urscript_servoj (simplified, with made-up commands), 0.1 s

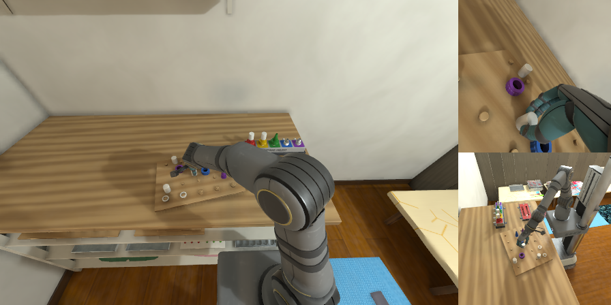R joints -31 17 9 107 -36 25 48, 456 290 36, 0 0 -100, 95 33 0, 17, tips 12 23 105, 20 53 106, 6 53 105. Torso joints 449. Base. Camera 20 157 583, 70 -2 -72, -3 -100 0
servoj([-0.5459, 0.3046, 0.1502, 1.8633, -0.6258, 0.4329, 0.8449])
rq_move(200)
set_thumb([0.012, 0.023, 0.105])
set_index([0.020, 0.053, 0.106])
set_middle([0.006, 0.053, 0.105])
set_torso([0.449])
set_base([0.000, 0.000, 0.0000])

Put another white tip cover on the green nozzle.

rq_move(247)
set_thumb([0.013, 0.030, 0.103])
set_index([0.020, 0.050, 0.104])
set_middle([0.005, 0.051, 0.104])
set_base([0.000, 0.000, 0.0001])
